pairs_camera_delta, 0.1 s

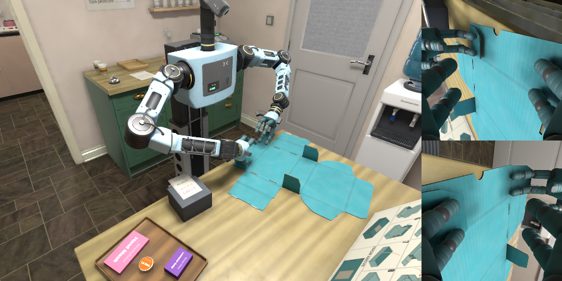R 167 45 1031, 51 6 86, 31 -94 -11, 67, tips 19 -40 131, 19 43 131, -19 43 131, -19 -40 131. L 246 -20 1116, -50 82 -28, 32 47 82, 78, tips 18 51 131, 19 -43 131, -19 -43 131, -19 51 131. Base. Camera 663, -1 -83 -55

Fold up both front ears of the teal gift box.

R: position x=+1 y=+1 z=+2 rotation rx=+0.2 ry=+0.1 rz=-0.2 grip=+9 thumb thumb_x=+0 thumb_y=-9 thumb_z=-1 index index_x=+0 index_y=+0 index_z=+0 middle middle_x=+0 middle_y=+0 middle_z=+0 ring ring_x=+0 ring_y=-9 ring_z=+0 | L: position x=+16 y=-37 z=+4 rotation rx=-0.2 ry=+0.0 rz=+0.1 grip=-2 thumb thumb_x=+0 thumb_y=-4 thumb_z=+0 index index_x=+0 index_y=+0 index_z=+0 middle middle_x=+0 middle_y=+0 middle_z=+0 ring ring_x=+0 ring_y=-4 ring_z=+0 | base forward=+0 left=+0 turn_left=+0.0
